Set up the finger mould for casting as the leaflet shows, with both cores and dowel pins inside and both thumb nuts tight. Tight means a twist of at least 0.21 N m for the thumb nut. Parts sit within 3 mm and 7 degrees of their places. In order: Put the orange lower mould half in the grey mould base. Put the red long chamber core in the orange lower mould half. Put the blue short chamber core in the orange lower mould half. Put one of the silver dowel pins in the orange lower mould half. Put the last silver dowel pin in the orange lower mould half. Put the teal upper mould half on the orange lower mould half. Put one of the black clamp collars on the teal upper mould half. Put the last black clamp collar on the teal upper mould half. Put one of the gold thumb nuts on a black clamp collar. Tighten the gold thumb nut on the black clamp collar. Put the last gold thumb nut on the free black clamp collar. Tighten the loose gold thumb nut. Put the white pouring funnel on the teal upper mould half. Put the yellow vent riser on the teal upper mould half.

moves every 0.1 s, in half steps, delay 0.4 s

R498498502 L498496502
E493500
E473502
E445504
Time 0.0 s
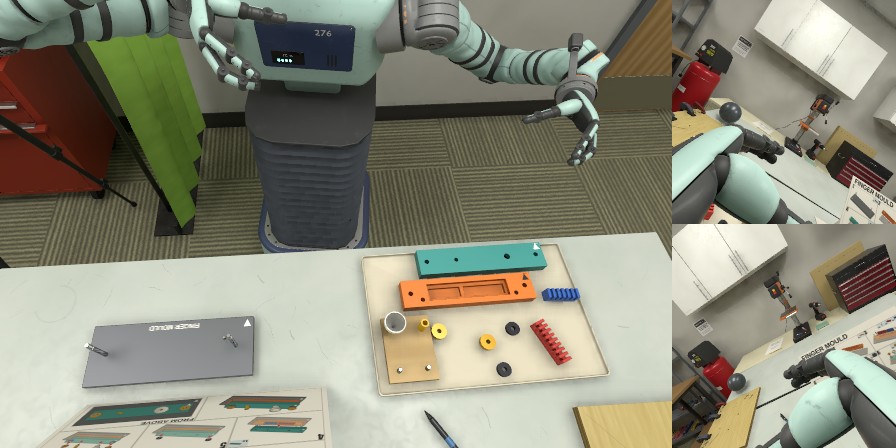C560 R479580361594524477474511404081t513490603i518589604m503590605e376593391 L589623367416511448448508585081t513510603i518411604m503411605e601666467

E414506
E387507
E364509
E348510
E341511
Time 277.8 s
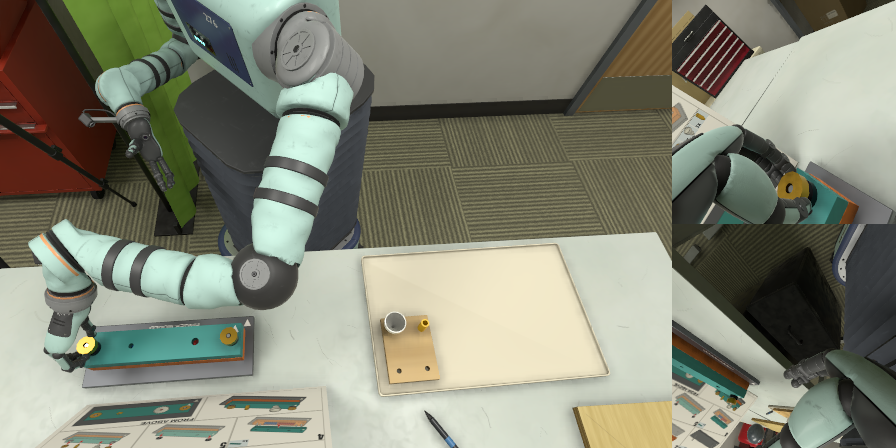C560 R410665378532475409540591490081t513490603i518589604m503590605e410671488 L398676295500600501545499589022t514479604i518444605m503444605e485625306

L502498498500604504500t499493498i500505499
L502496496500604502500t498494499i500504499m500501500
L500496498502606502500t497495499
L500498500502608502500i499505499
L500498500502610502500
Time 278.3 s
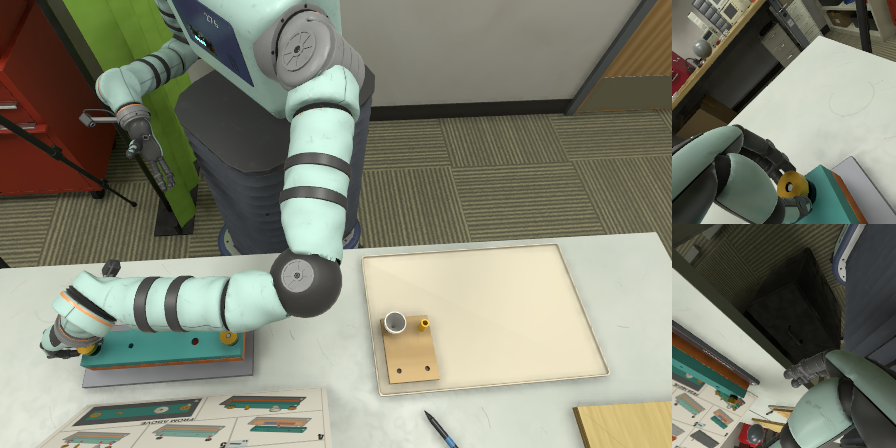C560 R410665378532475409540591490081t513490603i518589604m503590605e410671488 L398677296501600500600499507022t514478604i518443605m503443605e492618303

L498496500500610500500t497496499
L498496502500582500500t499498500i500503500m500501500
L500496504500536500500t500501500i500501500m500501500
Lt500501500i500499500m500499500
Lt500501500i500498500m500498500
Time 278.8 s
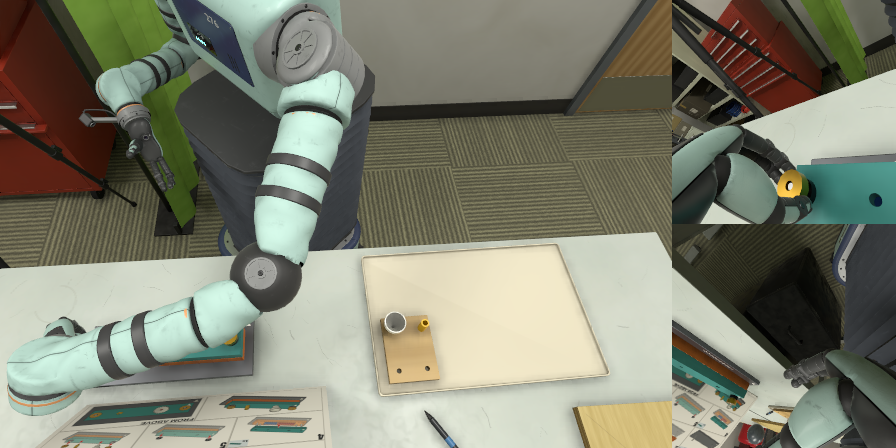C560 R410665378532476409540591490081t513490603i518589604m503590605e410671488 L398677295500600500558501419023t514478604i518442605m503442605e469621309

Lt500502500i500497500m500497500
L500496502t500503500i500496500m500496500
Lt499505500m500495500
Lt498504500
hold
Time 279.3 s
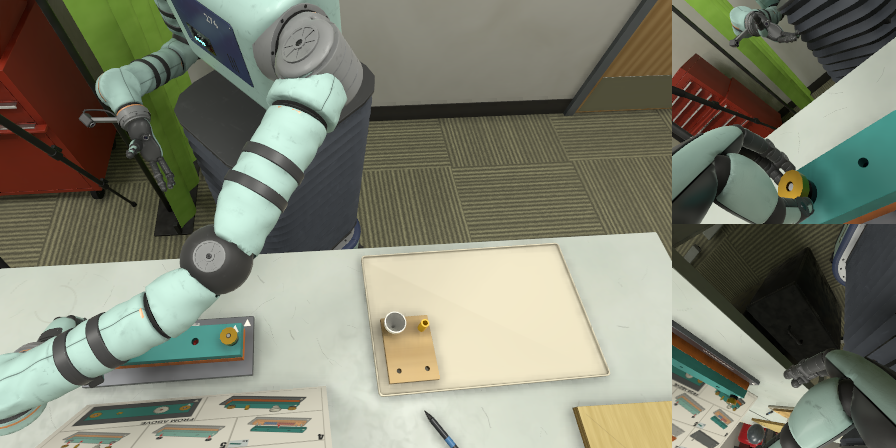C560 R410665378532475409540591490081t513490603i518589604m503590605e410671488 L398676295500600500535501406026t515480605i518440606m503441605e463620311

hold
hold
hold
L502496502500472500500
L502498502500428500500
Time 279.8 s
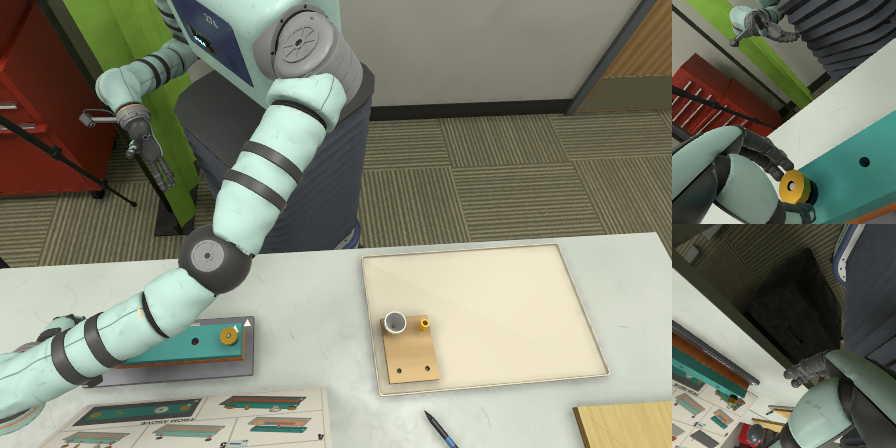C560 R410665378532475409540591490081t513490603i518589604m503590605e410671488 L398676295500600500535500406036t513485605i518437606m503436605e463620311

L502498502500400500500
L504496500500390500500e604492473
L502496502500392502500
L500498504500396502500
L500498504500400502500
L500496506502402502500e518506501
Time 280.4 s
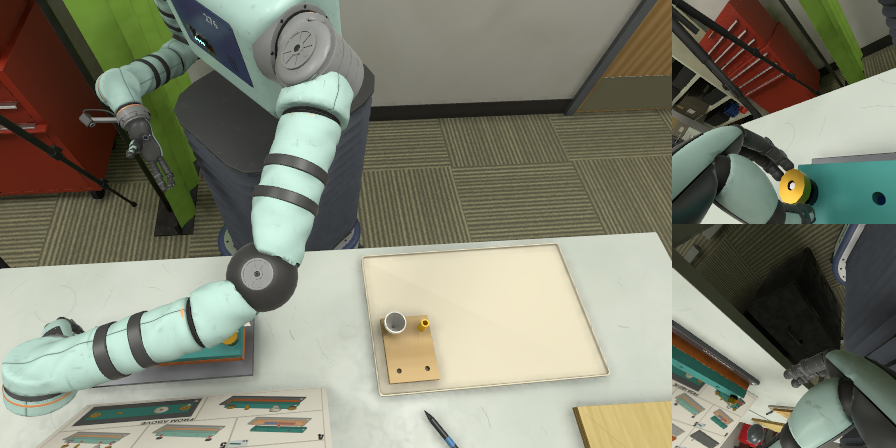C560 R410665378532475409540591490081t513490603i518589604m503590605e410671488 L398676295501600500586498448036t513485605i518437606m503436605e484621304

L500496504500400502500
L500496500498394502500
L498494502498392502500
L498496502498390500500
L500496502498390500500
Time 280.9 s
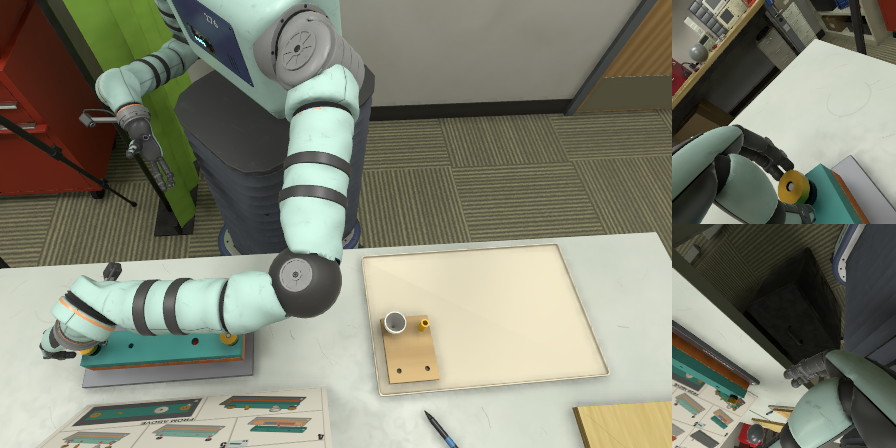C560 R410665378532475409540591490081t513490603i518589604m503590605e410671488 L398677295501600501591498541036t513485605i518437606m503436605e492619303

L500496502498390498500
L500496502496404498500
L500496504496446498500
L500496502498484498500
hold
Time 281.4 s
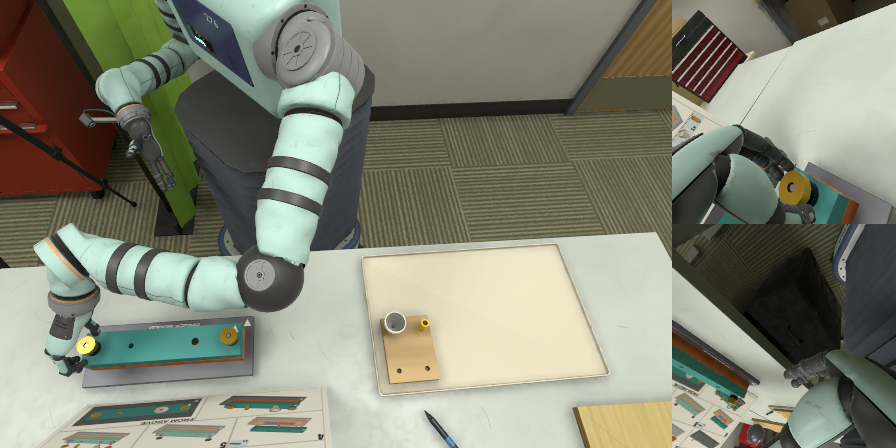C560 R410665378532475409540591490081t513490603i518589604m503590605e410671488 L398676295499600502511498599036t513485605i518437606m503436605e475626308

Lt500495500i500505500m500504500
Lt500494500i500506500m500505500
Lm500505500
Lt500499500m501500500
Lt500495499i500504499m501501500
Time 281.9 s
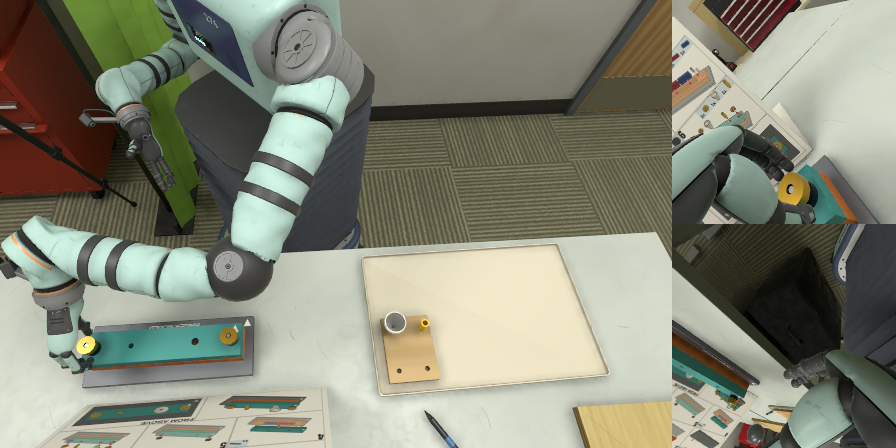C560 R410665378532475409540591490081t513490603i518589604m503590605e410671488 L398676295499600501487499599034t513484605i518438606m503437605e469627311

Lt501489497i500507498m500502499
Lt501488497
Lt501487497i499508498m500504499
L502496500500512500500t501486496i499509497m500504499
L502496500500554500500t501484496i499510497
L502496500500592502500
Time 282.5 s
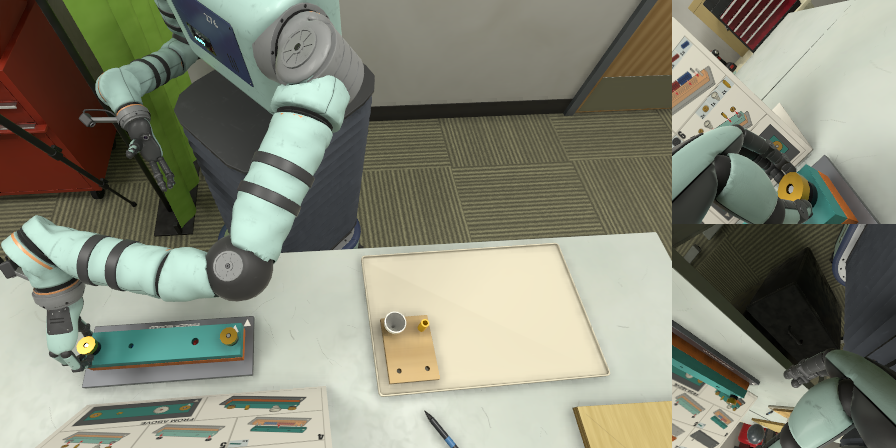C560 R410665378532475409540591490081t513490603i518589604m503590605e410671488 L398676295500600501487499599024t513480604i518444605m504441605e469627311

L504496500500608502500t501485496e582478470
L504496500500610502500t501486497i500509498m500501500
L502498500500612502500t500488497i500508498
L502498502500612502500t499489498i500507499
L502498502502606502500t499491498i500506499m501500500
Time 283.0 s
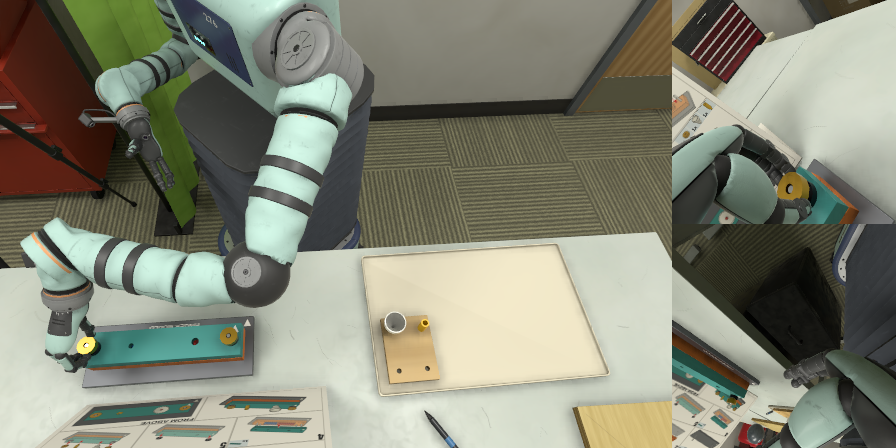C560 R410665378532475409540591490081t513490603i518589604m503590605e410671488 L398677295500600501534499594023t513479604i517444605m503444604e482625306

L502498498502600502500t499493499
L502498498500600502500t499495499i500505499
L500496498500604502500t499497499i499504499m500500499
L500496500502608502500t499498499i499504499
L500496502502610502500m500499500
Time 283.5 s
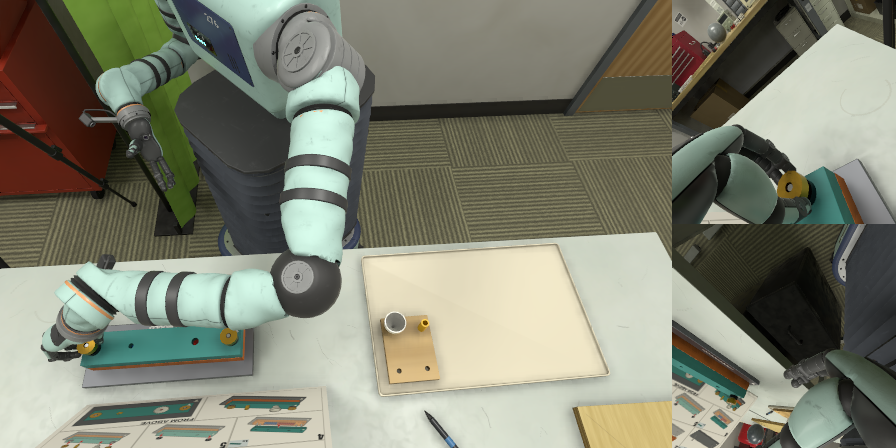C560 R410665378532475409540591490081t513490603i518589604m503590605e410672488 L398677296501600500598499519023t513478604i518443606m503443605e492618303

L500496502500610502500t499495499i500507498m500501500
L502496502500604502500t500491498i500510497m500502500
L502496504500568500500t501487497i500514496m500504499
L502496504500526498500
hold
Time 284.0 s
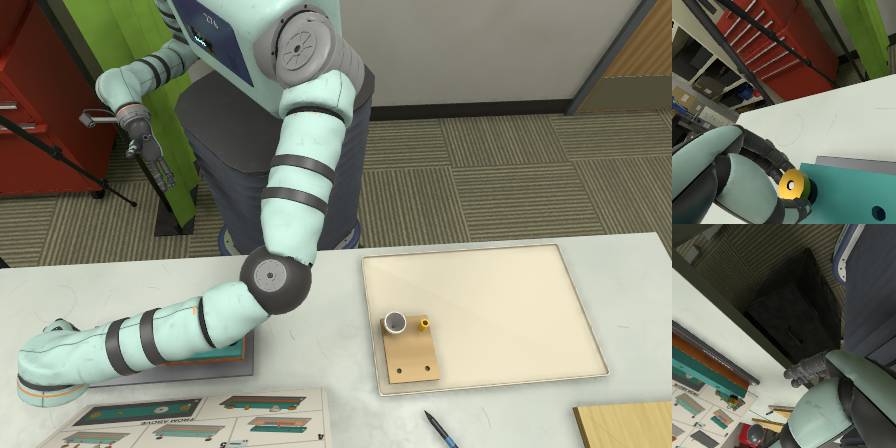C560 R410665378532476409540591490081t513490603i518589604m503590605e410672488 L398677295500600500569500428024t513479604i517441606m504442604e474622307

Li499510497
Lt501491498i499508498m500501500
Lt501497499i500503499
Lt500501500i501500500m500499500
Li500499500m500499500
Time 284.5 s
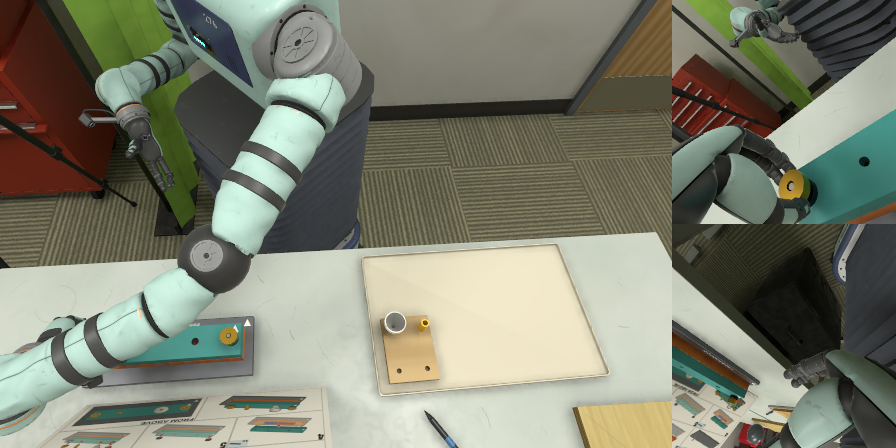C560 R410665378532475409540591490081t513490603i518589604m503590605e410671488 L398677295500600501535501406022t512478604i518443605m504444604e463620311

Lt501502500i500498500m500498500
L502496502t501502500i500498500m500497500
Lt501505500i500495500m500495500
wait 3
Lm500499501
hold
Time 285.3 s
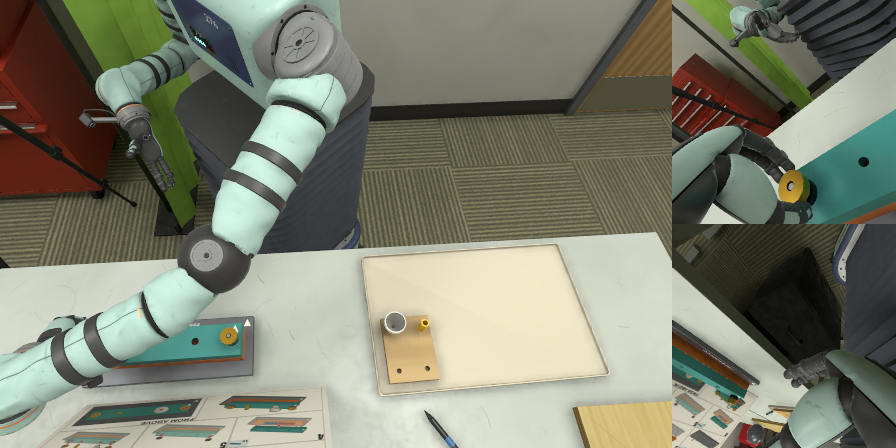C560 R410665378532475409540591490081t513490603i518589604m503590605e410671488 L398677295500600501535501406033t512483604i518437606m503438605e463620311

L502496502500496500500
L502496502498458500500
L502496502498416500500
L504496502500396502500e612502468
L504496500500390502500
L504498500500392502500
L502498504502398502500
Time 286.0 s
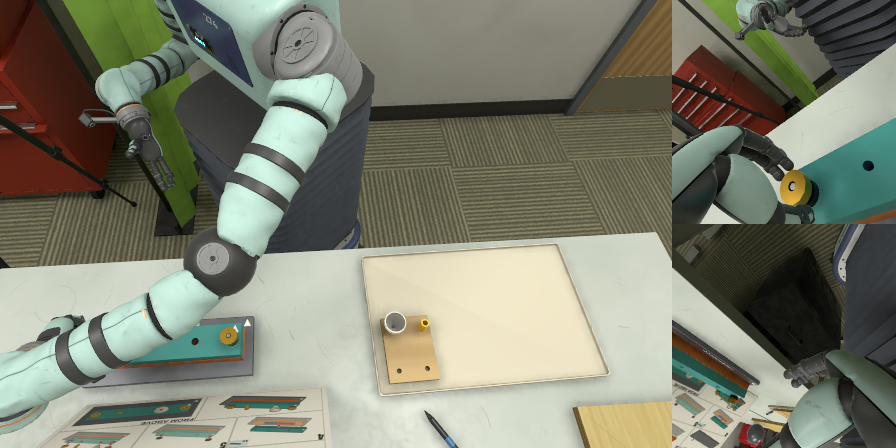C560 R409665378532475409541591490081t513490603i518589604m503590605e410671488 L398677295501600499555499416036t512485604i518436606m503436606e474622307

L500498506502402502500
L500498506500402502500e510514503
L498496504500398502500
L500494500498394502500
L500494500498392500500
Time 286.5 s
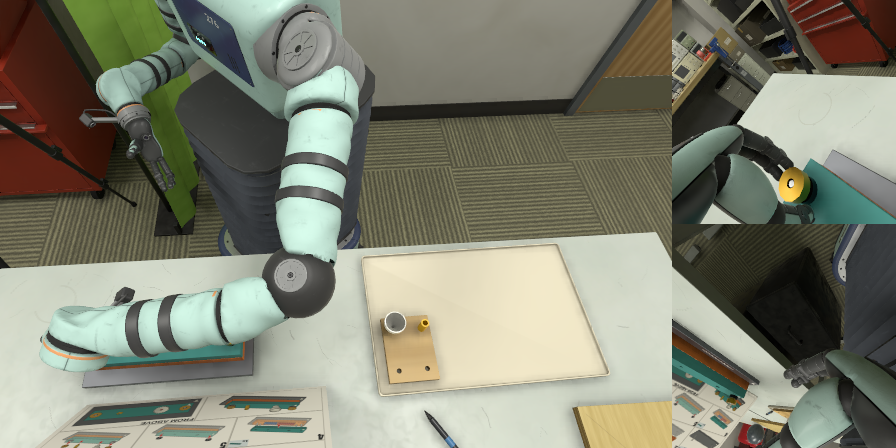C560 R410665378532475409540591490081t513490603i518589604m503590605e410671488 L398677295502600500600498501036t512485604i518436606m503436606e492615302

L498496500498390500500
L500496502498390498500
L500496502498390498500
L500496502496416498500
L502496504496460496500
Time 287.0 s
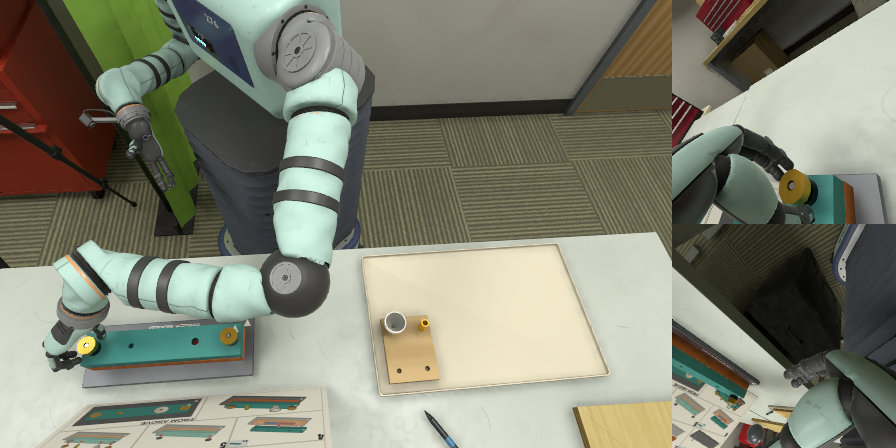C560 R410665378532475409540591490081t513490603i518589604m503590605e410672488 L398677295499600502554499584036t513485604i518436606m503436606e483624305

L502496502
hold
Lt500495501i499506500m500506500
hold
L502498502500500500500i500506500m500506500
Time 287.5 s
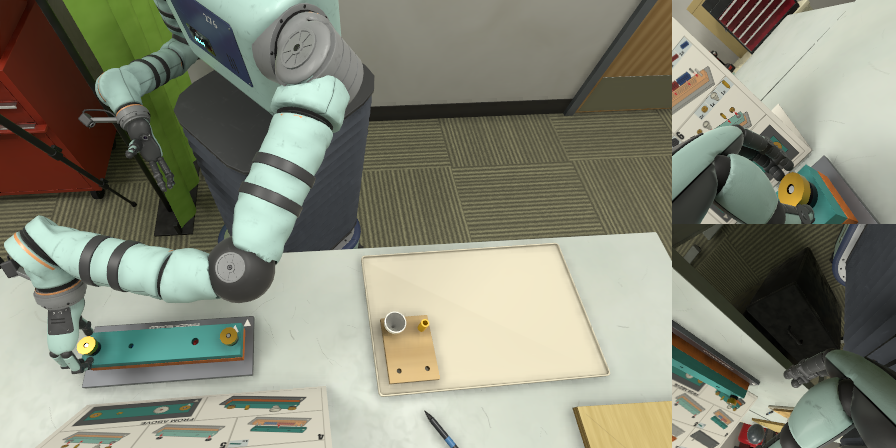C560 R409665378532475409540591490081t513490603i518589604m503590605e410672488 L398676295499600500486500599036t513485604i518436606m503436606e469627311

Lt500498499i500502499m500501499
Lt501493498i500504499m500502499
hold
hold
Lt500493498i500505499m500502499
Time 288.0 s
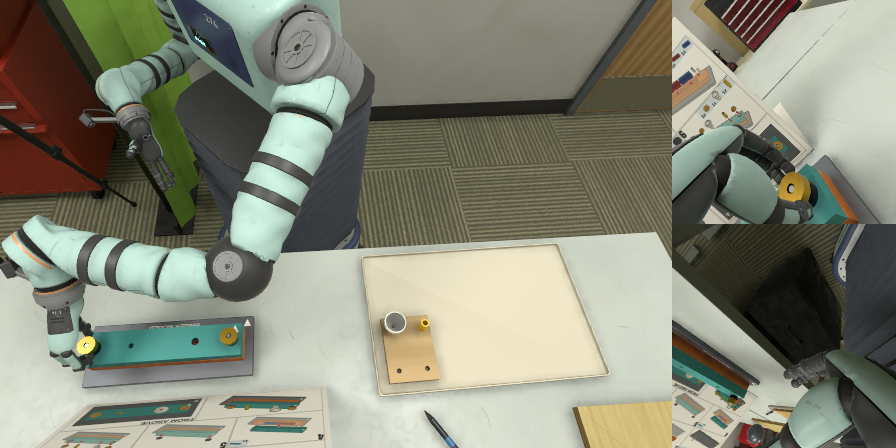C560 R410665378532475409540591490081t513490603i518589604m503590605e410672488 L398677295500600500486500599026t513481605i518442606m504442606e469627311

L502496500500524500500t500491498i500506499m500503499
L502498500500568500500t500489497i500507498
L502496500500600502500t500488497e578482472
L504496500500610502500t500486497i499507498m500503499
L504496500500610502500t500485496i499508498m500504499
L502498500502612502500t499485496
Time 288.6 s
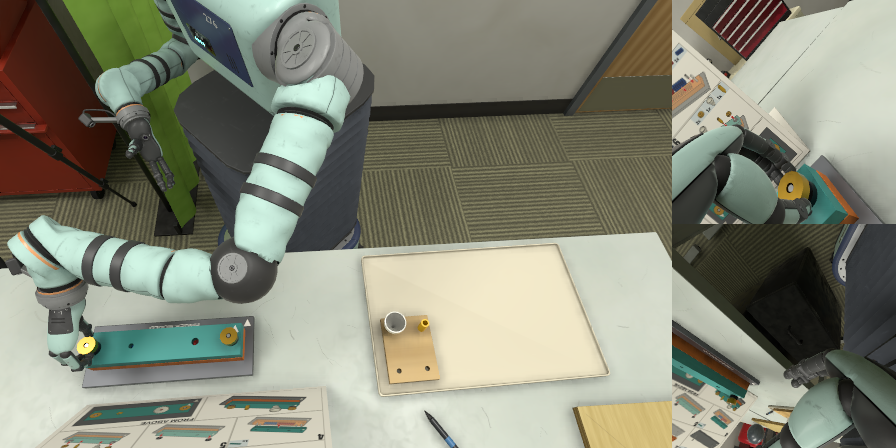C560 R409665378532475409540591490081t513490603i518589604m503590605e410672488 L398677295500600500510500600023t514479604i518444605m503444604e475627309

L502498500502610500500t498486496
L504496500500604502500t498488497i500508498m501503499
L502496498500600502500t498490497i500507498
L502496496502600502500t498491498i500506498
L500496498502604502500t498492498m500503499
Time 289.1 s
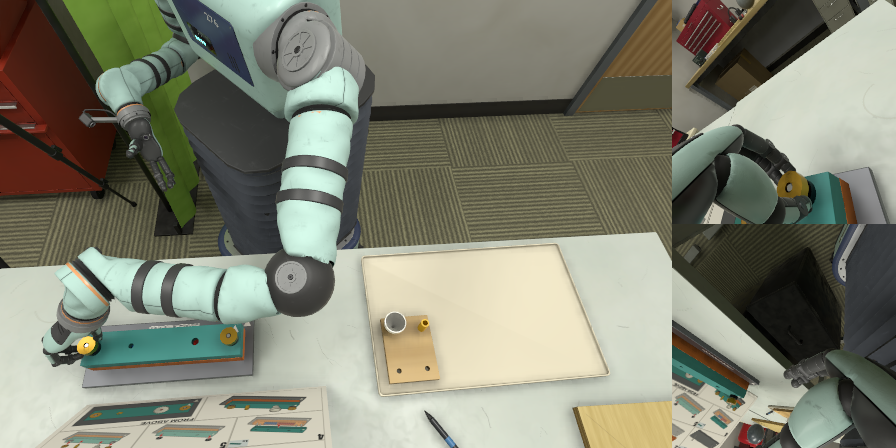C560 R410665378532475409540591490081t513490603i518589604m503590605e410671488 L398677296501600501591498542021t514478604i518444605m503444604e492620303

L500496500502608502500t497492498
L500496500502610502500t497491498i499507499m500504499
L500496500502610502500t498490497i499508498
L500496502500596502500t499493498i499505499m500503499
L498496502500556500500t500499500i500502500m500501500
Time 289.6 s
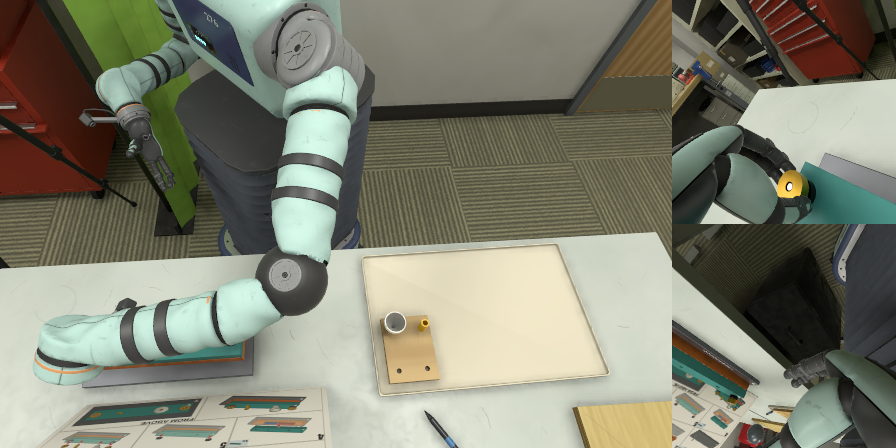C560 R410665378532475409540591490081t513490603i518589604m503590605e410671488 L398677295501600500585499447022t514478604i518443605m504443605e484621305

Lt500501500i500499500m500499500
L500496502498502500500t499502500i500499500m500498500
Lt499502500i500498500m500498500
Lt499502500i500498500m500497500
Lt499503500i500496500m500496500
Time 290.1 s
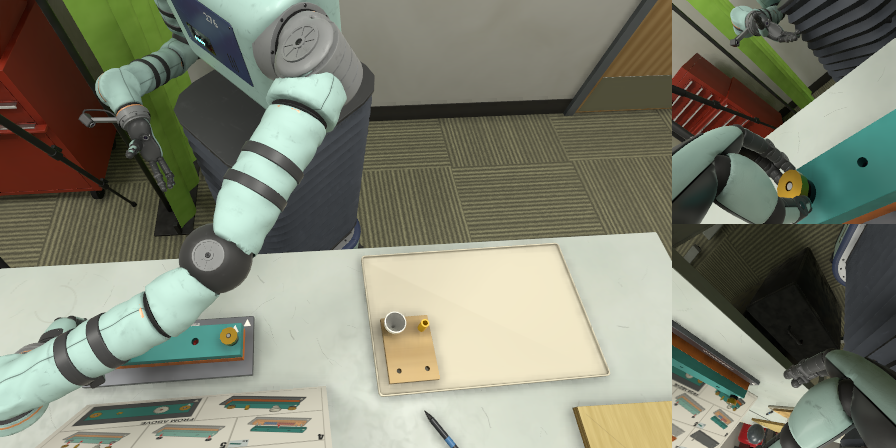C560 R410665378532475409540591490081t513490603i518589604m503590605e410671488 L398677295500600501535501406024t515479604i518442605m503442605e463620311

Lt500503500
Lt500503500i500499500
Lt499503500i500499500m500499500
Lm500499500
hold
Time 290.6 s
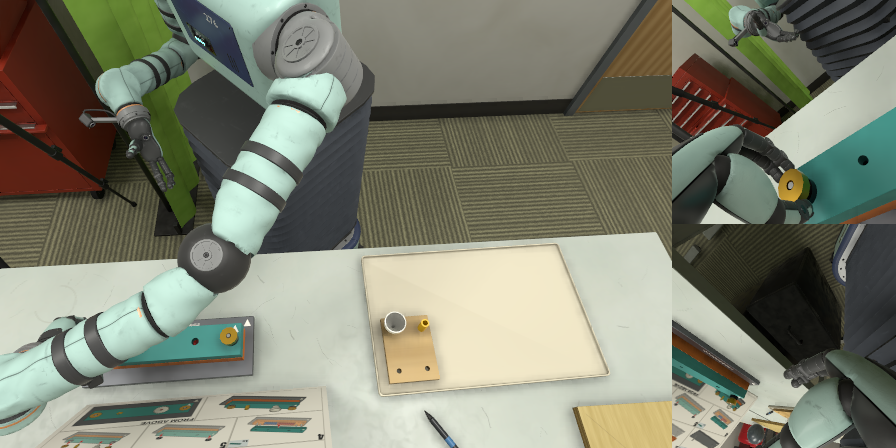C560 R410665378532475409540591490081t513490603i518589604m503590605e410671488 L398677295500600500535500406032t514482604i518438605m503438605e463620311

L502496502500486500500
L502496502500444500500
L504496502500408500500e608508464
L504496502500394500500
L504498500500392500500
L500496502500394502500
L500496504500400504500
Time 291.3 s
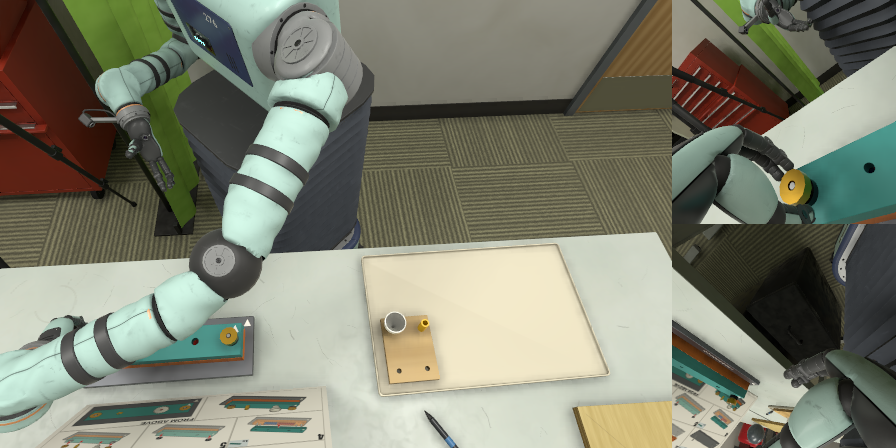C560 R409665378532475409540591490081t513490603i518589604m503590605e410671489 L398677295501600500560499420036t513485604i518437605m503437605e476621306

L500498506502404502500e522486495
L500496506502404502500e506518504
L498496502498400502500
L500496498498394502500
L500496500498392500500
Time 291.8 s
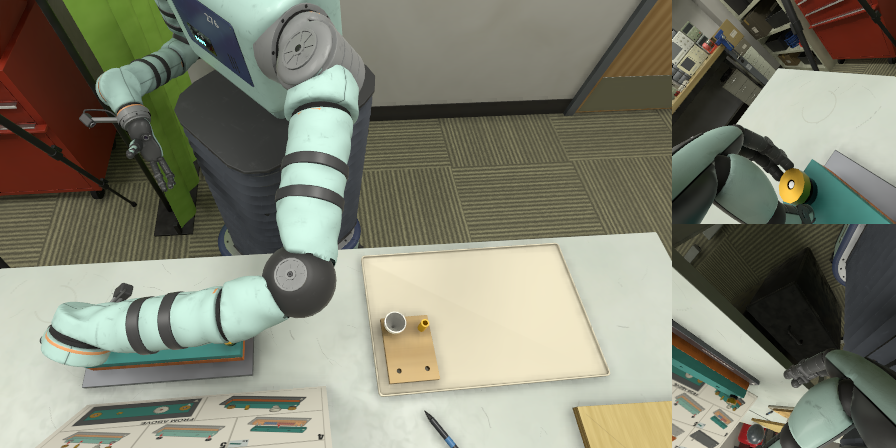C560 R410665378532475409540591490081t513490603i518589604m503590605e410671488 L398677295501600500600499506036t513485604i518437605m503437605e492616302

L498496502498390498500
L498496502498390498500
L500496502496392498500
L502496502496424498500
L500494502498468498500
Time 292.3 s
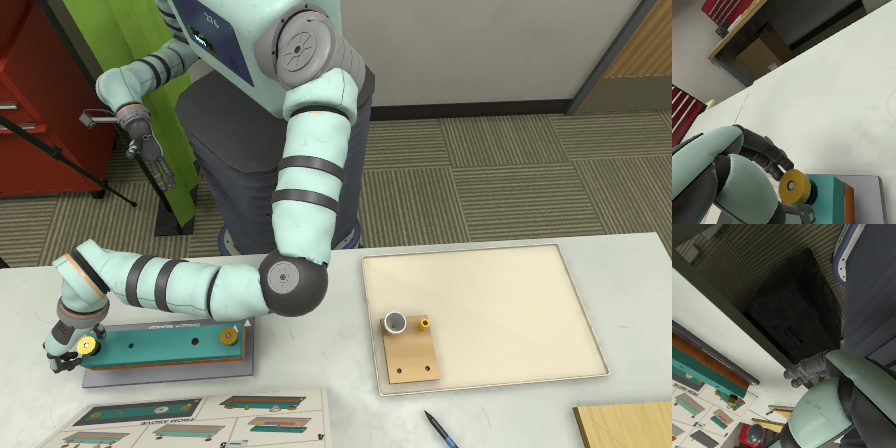C560 R410665378532475409540591490081t513490603i518589604m503590605e410671488 L398677295499600502550498587036t513485604i518437605m503437605e482624306

L502496502
L504498502498500498500t500499500i500501500m500501500
Lt500495500i500505500m500504500
hold
Li500505500m500504500
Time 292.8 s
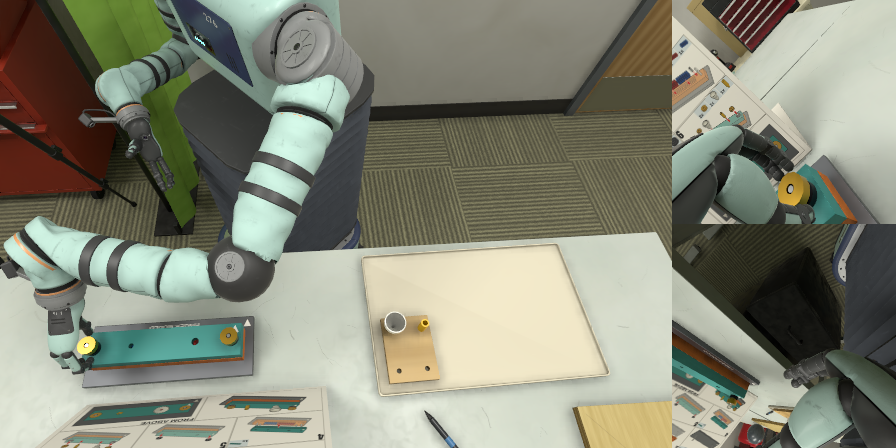C560 R409665378532475409540591490081t513490603i518589604m503590605e410671488 L398677295499600501486499599036t513485604i518437605m503437605e470627311

Lt500496500m500504500
Lt500498500m501500500
Lt500493499i499504499m500501500
hold
Lt500492499i500506499m500502500
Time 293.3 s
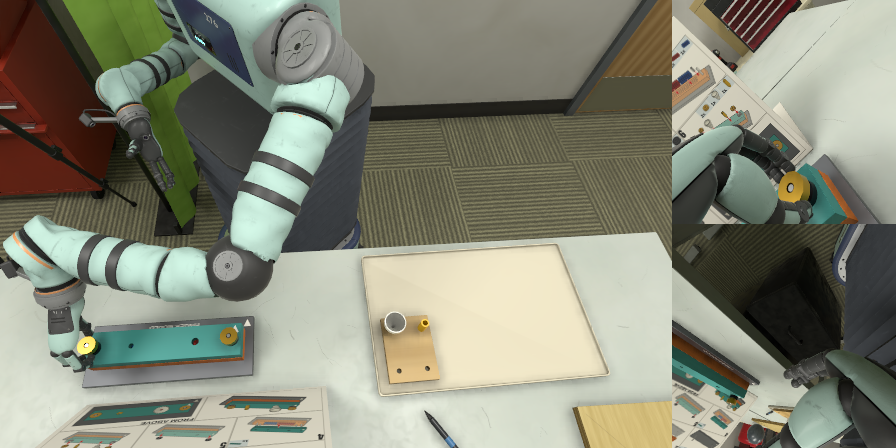C560 R410665378532475409540591490081t513490603i518589604m503590605e410671488 L398677295500600500487500599027t513481604i518442605m503441605e469627311

Lm500502500
Lt501492499i500506499m500502500
L502498500500532500500t501492498e525492487
L502498500500578500500
L502498500502602502500t500493499i500504499
L502498500502610502500
L502498500500612502500e571470480
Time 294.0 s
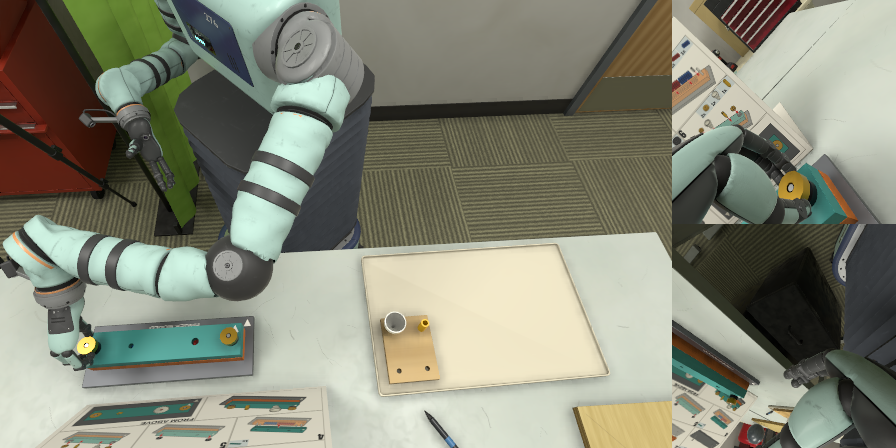C560 R409665378532475409540591490081t513490603i518589604m503590605e410671488 L398677295500600500496500600023t513479605i518444605m503443605e472626310

L502498502500612502500t499494499
L502498502502608502500t499496499i500503499
L502498502502602502500t499497499m500499500
L502496500500600502500t500498500i500503500
L500496500500600502500
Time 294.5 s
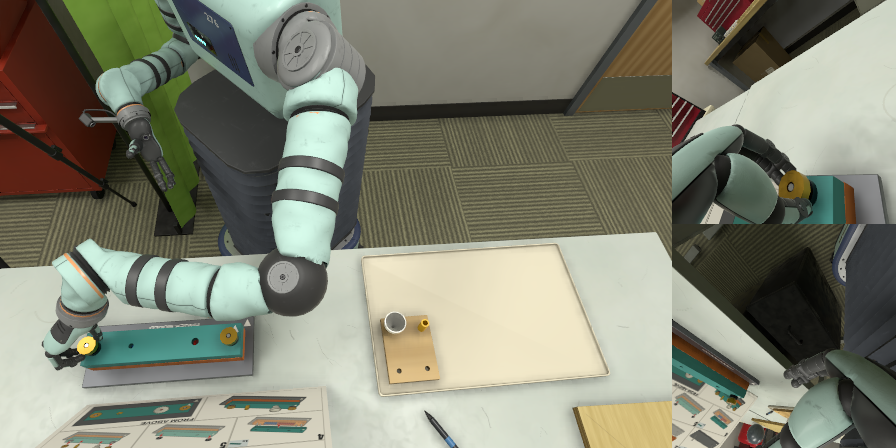C560 R410665378532475409540591490081t513490603i518589604m503590605e410671488 L398677295501600500583499555023t513479605i518443605m503444605e490620303

L500496500502600502500t500495499i499507499m500502500
L500496502502606502500t500496499i499506499m500501500
L500496504502608502500t500498499i500505499
L500496504500610500500
L502496504500592500500t500499500i500504499
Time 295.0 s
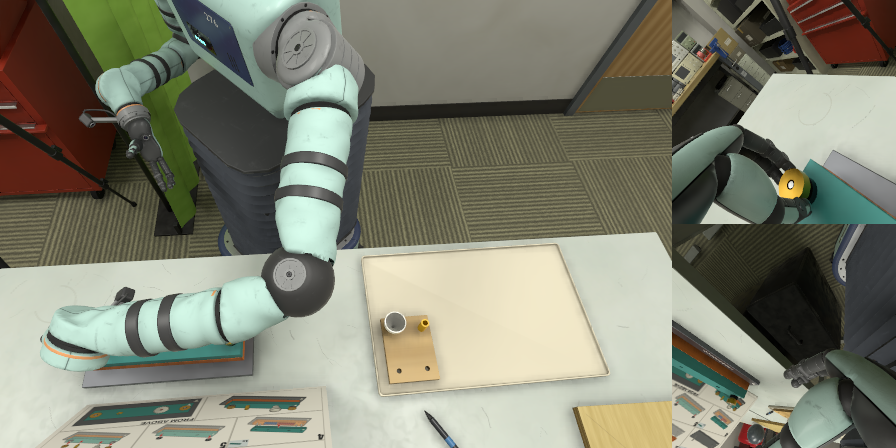C560 R410665378532475409540591490081t513490603i518589604m503590605e410671488 L398677295501600500593499464024t513478605i518441606m503443605e487619304

L502494504500550500500
Lt500497500i500505499
Lt500496499i500504499
Lt500497499
Lt500498500i500502500
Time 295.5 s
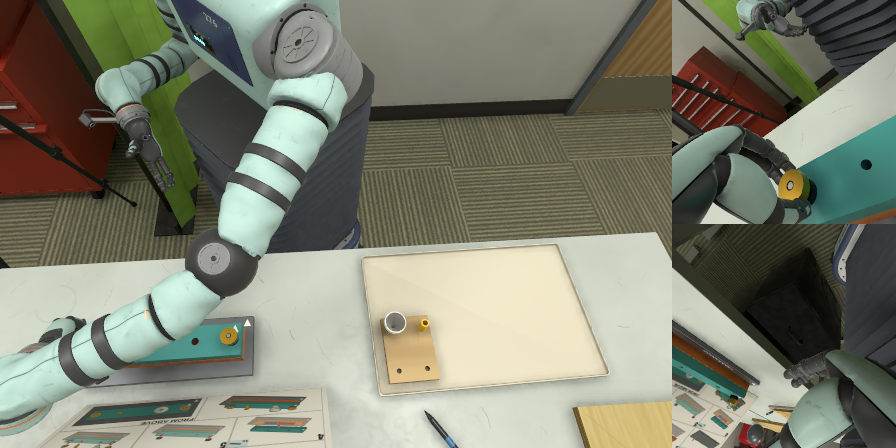C560 R409665378532475409541591490081t513490603i518589604m503590605e410671489 L398677295499600501535502406025t513480605i518442606m503443605e463620311

Lt501500500i500501500
Lt500501500i500499500m500499500
Lt500502500i500499500m500498500
Lt500503500i500498500m500497500
Lt500503500i500497500m500497500
Lt500505500i500495500m500495500
L502498502t500503500
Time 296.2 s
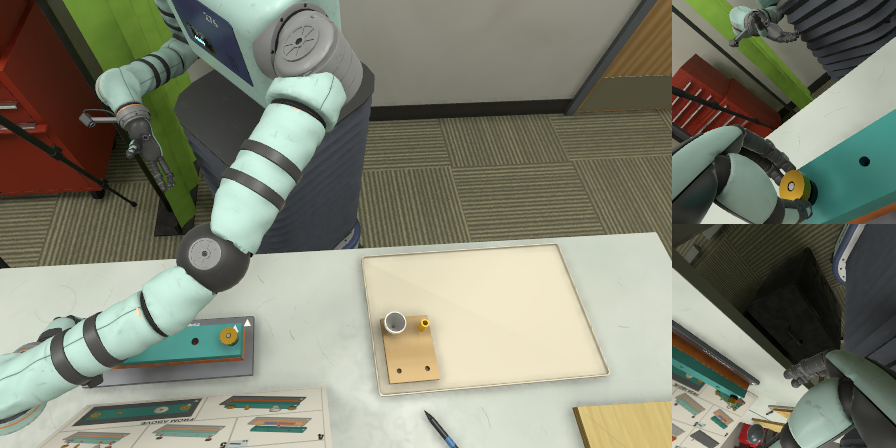C560 R410665378532475409540591490081t513490603i518589604m503590605e410671489 L398677295500600501535501406027t513481605i518441606m503442605e463620311

Li500498499
hold
hold
hold
L504496502500484500500
L504496502498440500500
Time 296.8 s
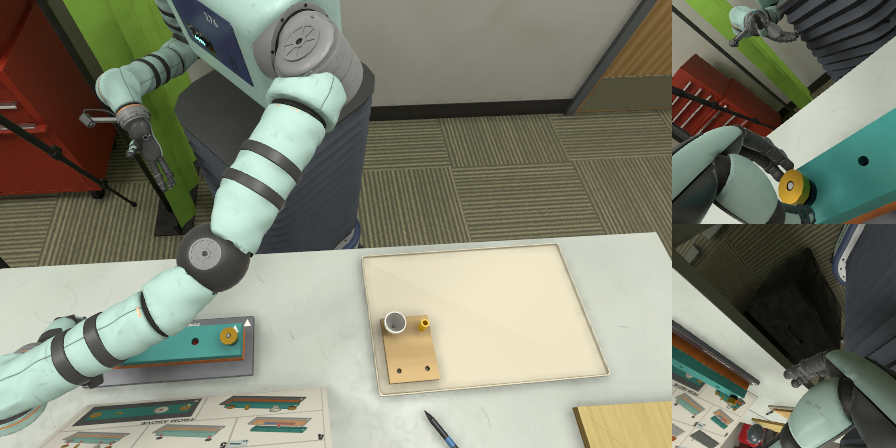C560 R410665378532475409540591490081t513490603i518589604m503590605e410671488 L398677295500600501535501406036t512485605i518436605m503436605e463620311

L504496500500404500500
L504496500500392500500e608496470
L502496500500392500500
L500498502500396502500
L500496504500400502500
L500496506502402502500e522488497
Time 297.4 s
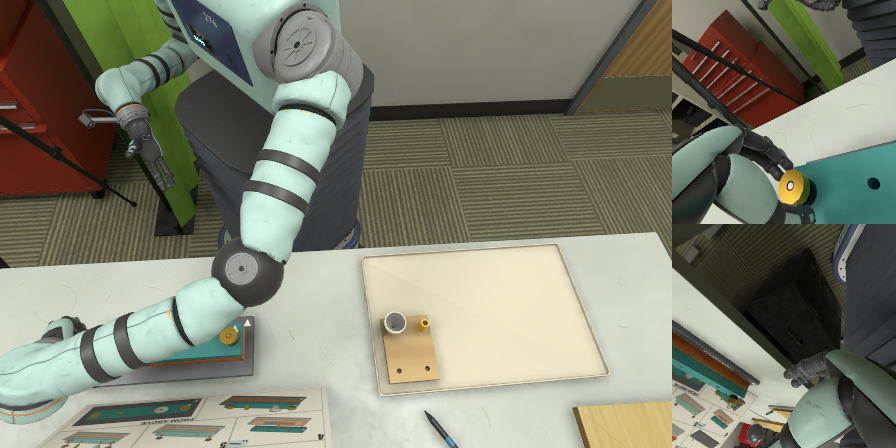C560 R410665378532475409540591490081t513490603i518589604m503590605e410671489 L398677295501600500576499435036t512485605i518436605m503436605e482621305

L500496504500404502500e508522506
L500496502498400502500
L500498500498394502500
L498496500498390500500
L498496502498388500500
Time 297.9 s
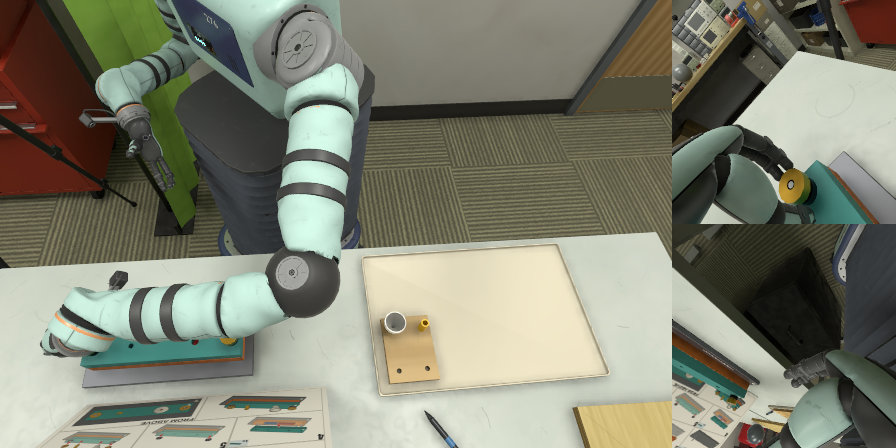C560 R410665378532475409540591490081t513490603i518589604m503590605e410671488 L398677295502600501597498526036t512485605i518436605m503436605e492617303

L500496502498390498500e417522526
L502496502498394496500
L502496502496428496500
hold
L502498502498496498500
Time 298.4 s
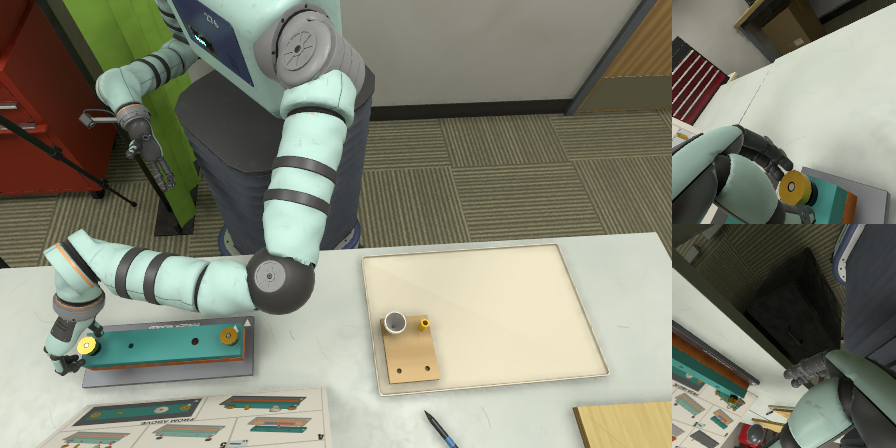C560 R410665378532475409540591490081t513490603i518589604m503590605e410671488 L398677295499600502528499596036t512485605i518436605m503436605e477625307

Lt500497500i500501500m500502500
L502496500500500500500t500494500i500504500m500505500
Lt500494500m500505500
Lt500495500i500504500m500505500
L502498502t500500499i500504501
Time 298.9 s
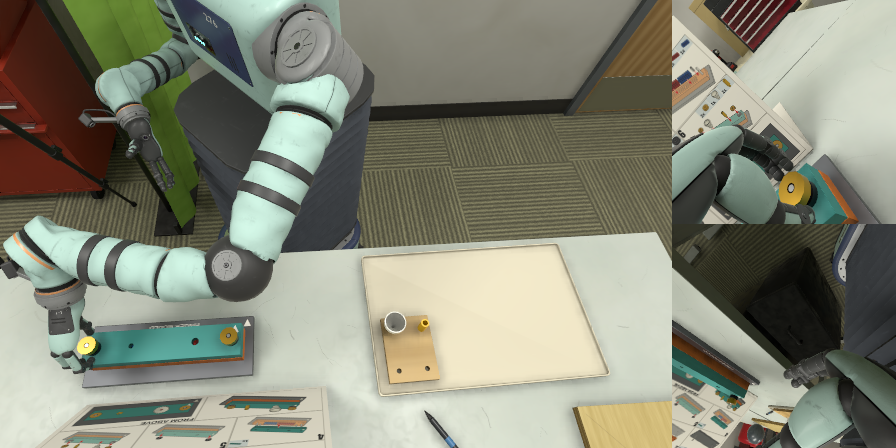C560 R410665378532475409540591490081t513490603i518589604m503590605e410671488 L398677295500600500487500599036t512485605i518436605m503436605e469626310

Lt500496499i500501500m500501500
Lt501490498i500504499m500502499
Lt501484496i499507497m500503498
Lt501486497i499506499
Lt501486496i499506498
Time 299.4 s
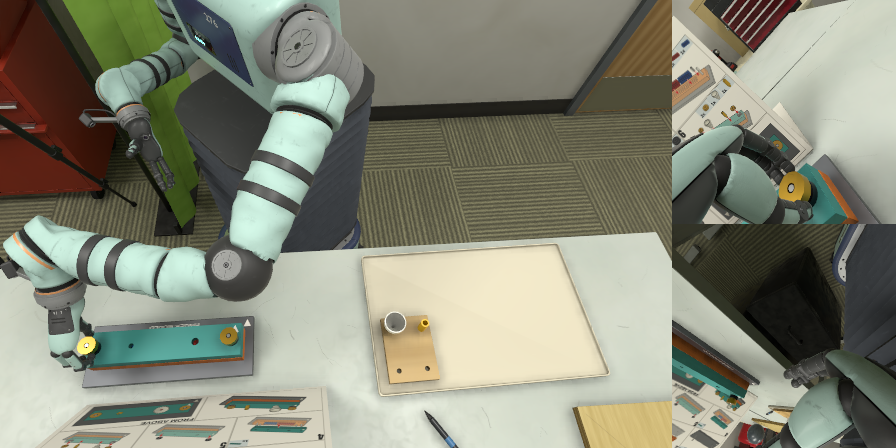C560 R410665378532475409540591490081t513490603i518589604m503590605e410671488 L398677295500600500487500599027t513481605i518441606m503443605e469626310

L502496498500502500500t501485496i500507498m500503499
L502496498500536500500t501484496i500508498
L502496498500580500500
L504498498500604502500i500506498e582480470
L504498498500610502500t500486496i500505499
L504496500500612502500t500487497m501502500
L502498500500612502500t499488497i499505499
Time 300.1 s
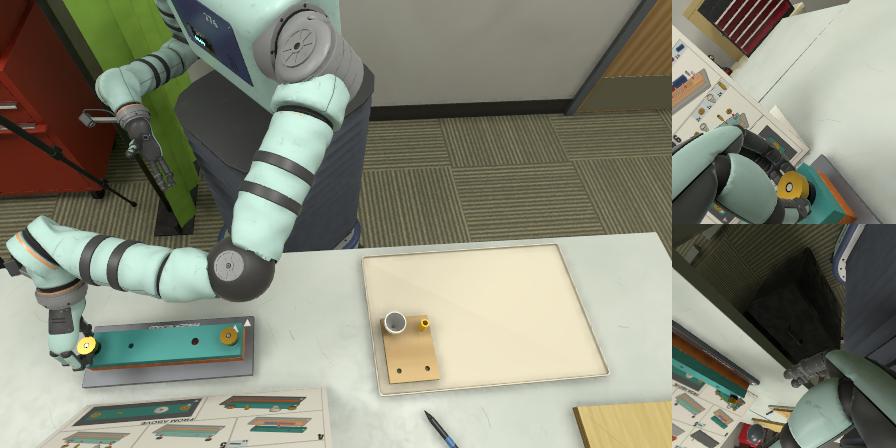C560 R409665378532475409540591490081t513490603i518589604m503590605e410671488 L398677295500600501506499600022t513478604i518443604m503444604e476626308

L502498500500608502500t499489497i499505499
L502498498502602502500t499491497
L502498498502600502500t499492498i500504499
L500496498500598502500
L500496498500600502500t499490498i500506499
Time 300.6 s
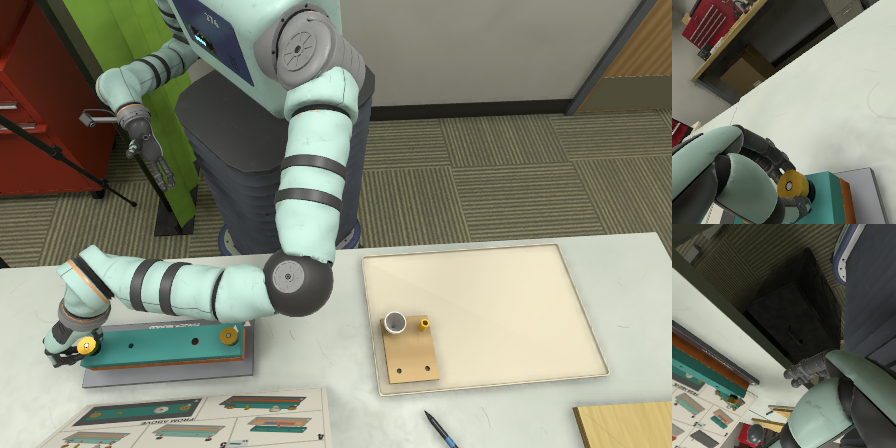C560 R410665378532475409540591490081t513490603i518589604m503590605e410671488 L398677296501600500589499545022t514478604i518442605m504443605e492618303

L500496500502606502500t498489497
L500496500502610502500t498487497i499509498m500506498
L500496502500612502500t498489497
L500496504500590502500t499494499i500505499m500503499
L500496504500546500500t500499500i501500500m500501500
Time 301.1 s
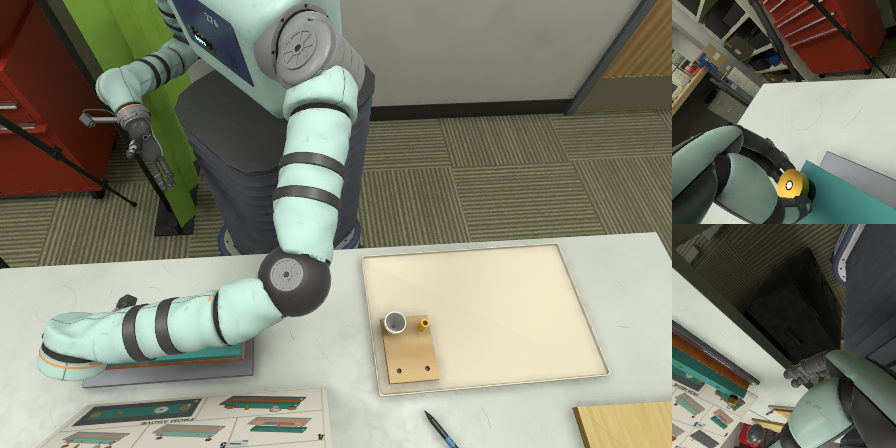C560 R410665378532475409540591490081t513490603i518589604m503590605e410671488 L398677295501600500588499453023t514477604i518441605m504442605e483621304

Lt500501500i500499500m500499500
Lt500501500i500498500m500498500
Lt500502500i500497500m500497500
L500496502t500502500i500496500m500496500
Lt500504500m500496500
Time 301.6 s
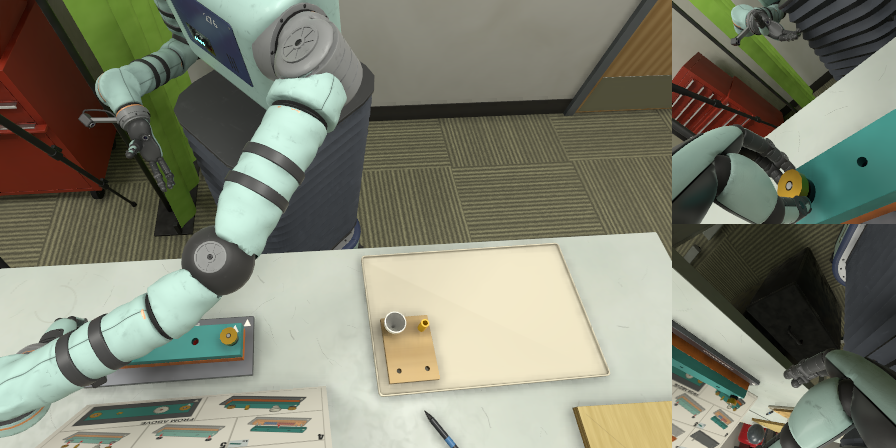C560 R409665378532475409540591490081t513490603i518589604m503590605e410671488 L398677295499600501535501406024t514478605i518442605m503442605e463620311

hold
hold
Lt499502500m500499500
Lt499502500
hold
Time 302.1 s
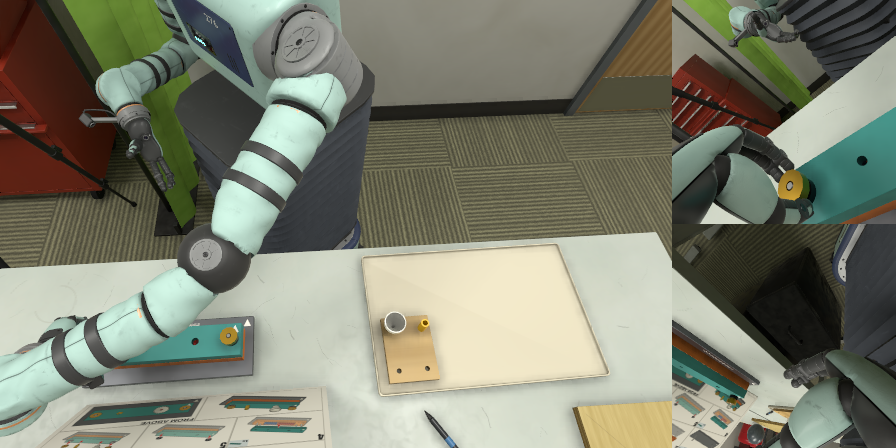C560 R410665378532475409540591490081t513490603i518589604m503590605e410671488 L398677295500600501535501406032t514482605i518437605m503438605e463620311

L502496502500478500500
L502498502500436500500
L502498502500404500500e610506466
L504496500500392500500
L504496500500390500500
L502498502500394502500
